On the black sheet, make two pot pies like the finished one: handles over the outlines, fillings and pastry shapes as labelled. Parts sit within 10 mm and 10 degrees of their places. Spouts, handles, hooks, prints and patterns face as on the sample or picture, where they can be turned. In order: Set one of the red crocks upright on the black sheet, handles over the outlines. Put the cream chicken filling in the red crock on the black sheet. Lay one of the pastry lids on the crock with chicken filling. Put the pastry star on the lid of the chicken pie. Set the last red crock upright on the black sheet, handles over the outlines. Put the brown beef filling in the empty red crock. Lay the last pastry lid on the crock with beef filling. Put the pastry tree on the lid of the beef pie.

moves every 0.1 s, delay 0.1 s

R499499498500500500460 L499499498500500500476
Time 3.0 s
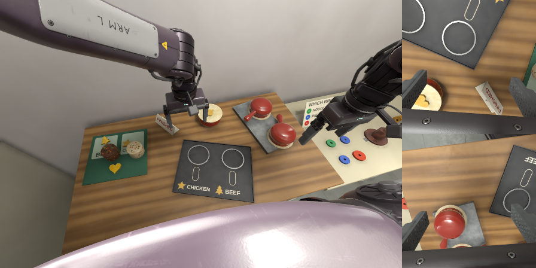C556 R585599313500600500402500478110e613508246 L487613339500600500402500478110e447502282

R499499498500500500460 L494499498500497500500
R499499499500500500460 L487499498500491500500
R499499499 L477501497500484500500
R499499498500500500460 L468504496500478500500
R499499498500500500460 L461508496499473500500
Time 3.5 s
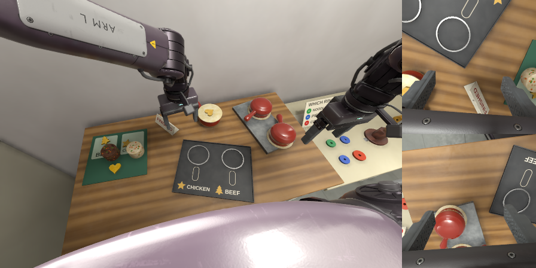C556 R585599313500600499402500478077e613508246 L478614338500600499410500457086e440502282

L458513497499469500500
L458518498500467500500e461520509
L459522499500467500500e455530511
L459523499499468500500e455536509
L459523499500468501500e457539505
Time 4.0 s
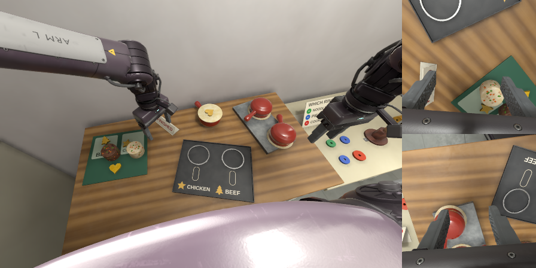C556 R585599313500600499402500478052e613508246 L456625338501600498451499413086e418514285

L459524499500467501500e459541502
L460524500500467501500e463540498
L461525500501468501500e473532496
L462527501501468501500e478531495
L465527502501469501500e482532496
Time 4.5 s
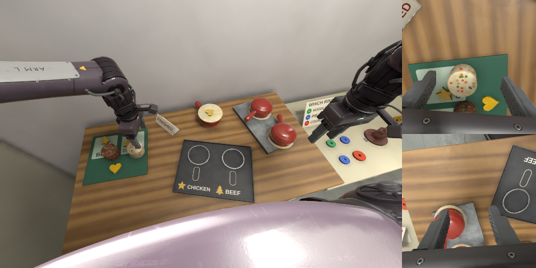C556 R586599313500600499402500478052e614508246 L435639339500600499512499401086e399533284

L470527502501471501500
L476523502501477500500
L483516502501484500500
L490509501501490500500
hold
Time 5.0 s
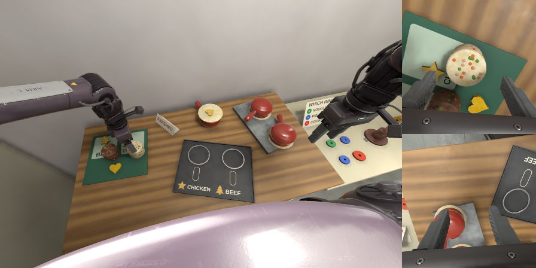C556 R586599313500600499402500478052e614508246 L423650340500600500549500413086e394543282

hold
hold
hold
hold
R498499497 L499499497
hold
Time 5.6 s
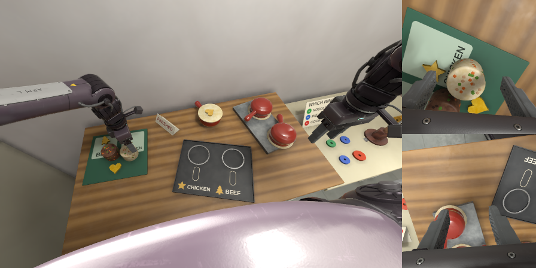C556 R586599313500600499402500478052e614508246 L423650340500600500549500413086e394543282

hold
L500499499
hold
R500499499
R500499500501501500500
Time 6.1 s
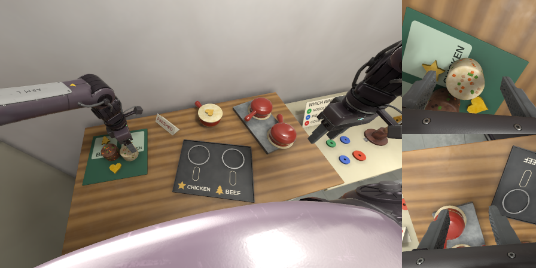C556 R585599312500600499402500478052e614508246 L423650340500600500549500413086e394543282

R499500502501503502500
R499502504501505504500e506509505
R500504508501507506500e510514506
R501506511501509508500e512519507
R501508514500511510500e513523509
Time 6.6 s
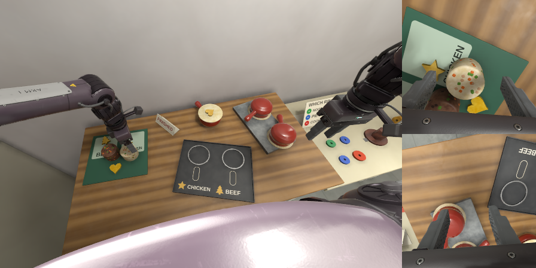C556 R586601317491600502401491489052e618514247 L423650340500600500549500413086e394543282

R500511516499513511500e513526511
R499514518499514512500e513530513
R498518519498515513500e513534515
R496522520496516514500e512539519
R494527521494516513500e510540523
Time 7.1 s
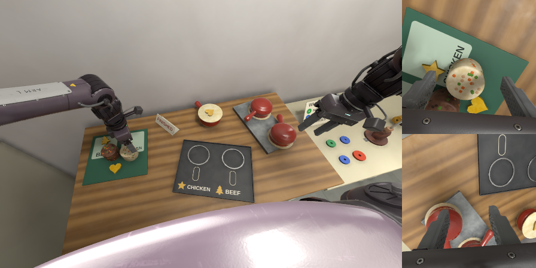C556 R585610327468595503407468517052e624531253 L423650340500600500549500413086e394543282

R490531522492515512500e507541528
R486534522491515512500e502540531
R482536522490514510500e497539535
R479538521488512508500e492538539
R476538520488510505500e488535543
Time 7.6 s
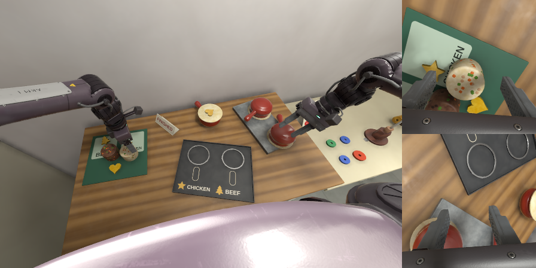C556 R577629340449586497424456547052e624551270 L423650340500600500549500413086e394543282

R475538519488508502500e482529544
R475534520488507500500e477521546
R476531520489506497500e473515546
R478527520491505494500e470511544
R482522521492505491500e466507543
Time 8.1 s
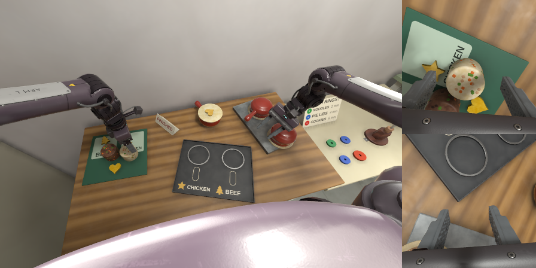C556 R565648352449585484430470565052e612562293 L423649340500600500549500413086e394543281

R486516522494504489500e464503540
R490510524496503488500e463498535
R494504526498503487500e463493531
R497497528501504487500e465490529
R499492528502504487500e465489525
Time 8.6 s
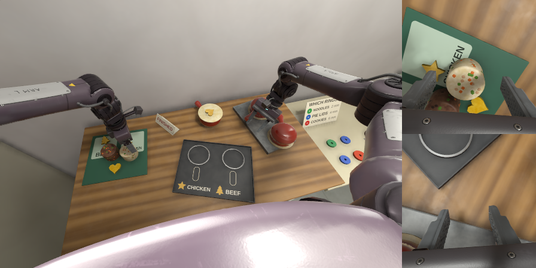C556 R560653366468593481431490572052e594560310 L423650339500600500549500413086e394543281

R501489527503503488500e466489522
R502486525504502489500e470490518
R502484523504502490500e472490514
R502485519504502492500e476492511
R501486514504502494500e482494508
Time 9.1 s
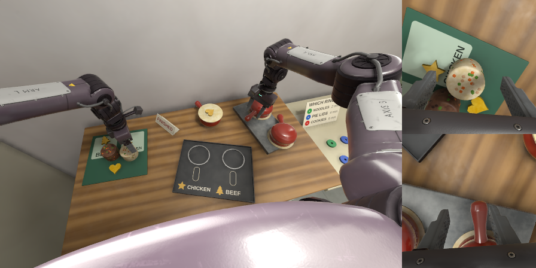C556 R562646381486598488434499575052e582553318 L423649339500600500549500413086e394542281

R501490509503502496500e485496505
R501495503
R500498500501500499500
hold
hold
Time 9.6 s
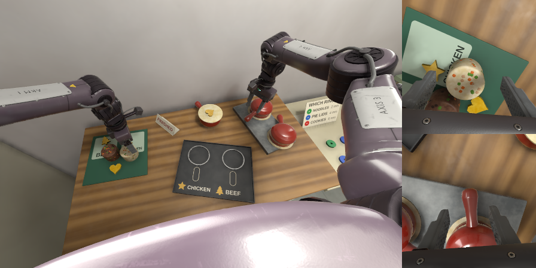C556 R562644384489599491435500576052e579552319 L423650339500600500549500413086e394543281

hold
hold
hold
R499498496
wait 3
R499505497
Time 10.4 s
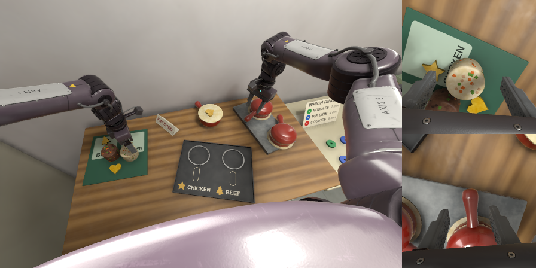C556 R562644384489599491435500576052e580552319 L423650339500600500549500413086e394543281

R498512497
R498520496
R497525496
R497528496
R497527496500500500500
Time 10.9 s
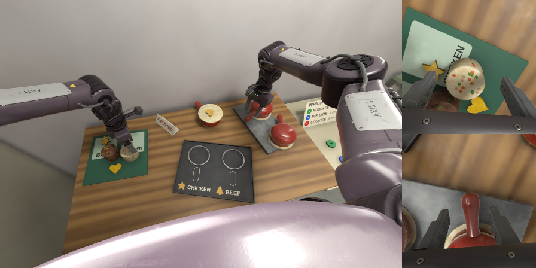C556 R561654383489599491435500576052e577559320 L423650339500600500549500413086e394543281

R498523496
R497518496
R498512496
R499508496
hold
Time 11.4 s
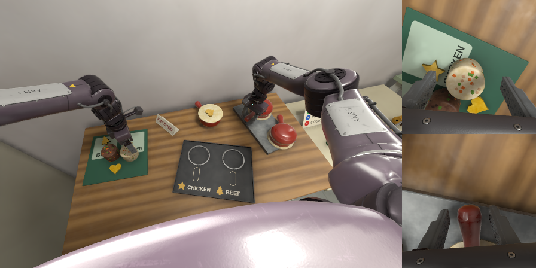C556 R560665383489599491435500576052e573565320 L423650339500600500549500413086e394543281

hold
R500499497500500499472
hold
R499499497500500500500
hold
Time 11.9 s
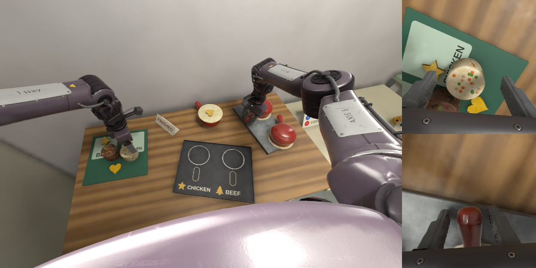C556 R560666383490599491435501576052e572565320 L423650339500600500549500413086e394543281

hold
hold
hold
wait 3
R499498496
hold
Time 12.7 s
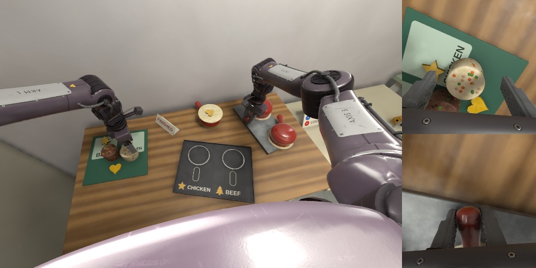C556 R560666383490599491435500576031e572565320 L423650339500600500549500413086e394543281

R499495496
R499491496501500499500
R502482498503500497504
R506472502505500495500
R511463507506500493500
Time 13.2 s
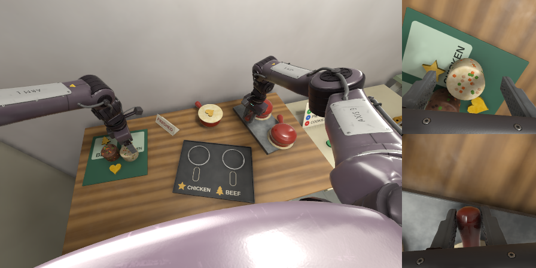C556 R560661382493600493435500576031e579560318 L423650339500600500549500413086e394543281

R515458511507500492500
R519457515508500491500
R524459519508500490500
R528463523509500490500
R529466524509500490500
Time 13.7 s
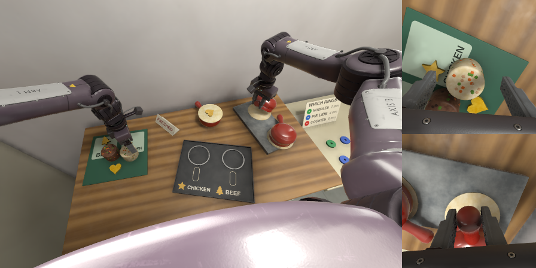C556 R571640392509599507435500576031e583549317 L423650339500600500549500413086e394543281

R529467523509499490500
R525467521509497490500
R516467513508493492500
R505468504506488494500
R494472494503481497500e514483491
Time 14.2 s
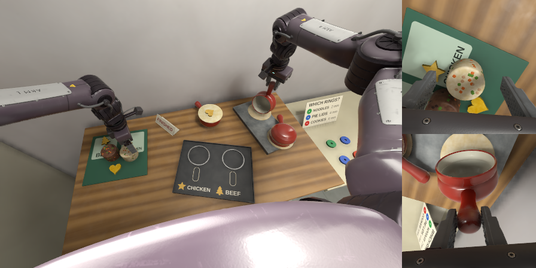C556 R584623402523594523429500570031e587542314 L423650339500600500549500413086e394543280

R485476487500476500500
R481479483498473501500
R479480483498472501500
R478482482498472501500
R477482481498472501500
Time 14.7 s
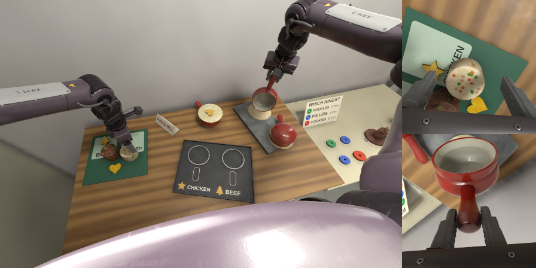C556 R575611396510595531404500529031e598535306 L423650339500600500549500413086e394543281

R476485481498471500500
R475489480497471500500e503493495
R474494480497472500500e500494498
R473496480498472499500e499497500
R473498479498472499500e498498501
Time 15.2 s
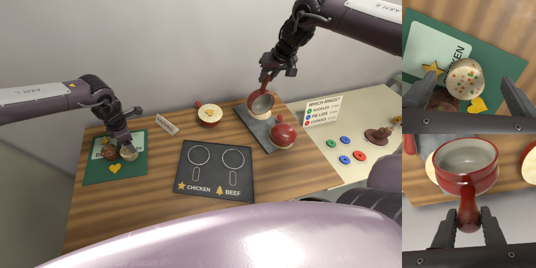C556 R562606387493596527403500475031e602533302 L423650339500600500549500413086e394543281

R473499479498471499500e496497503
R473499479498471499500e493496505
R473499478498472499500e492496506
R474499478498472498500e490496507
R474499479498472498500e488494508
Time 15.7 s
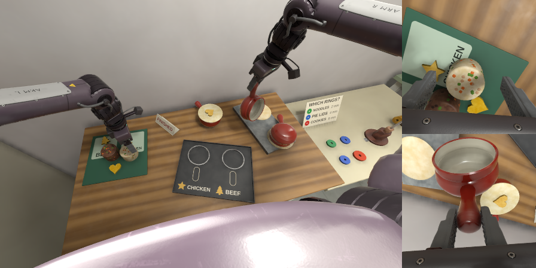C556 R548607376483597517430500429031e601531303 L423650339500600500549500413086e394543281

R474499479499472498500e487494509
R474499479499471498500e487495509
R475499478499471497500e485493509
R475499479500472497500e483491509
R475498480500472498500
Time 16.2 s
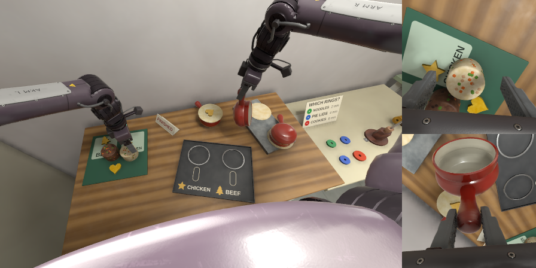C556 R534608365482598505478501402031e595528306 L423650339500600500549500413086e394543281

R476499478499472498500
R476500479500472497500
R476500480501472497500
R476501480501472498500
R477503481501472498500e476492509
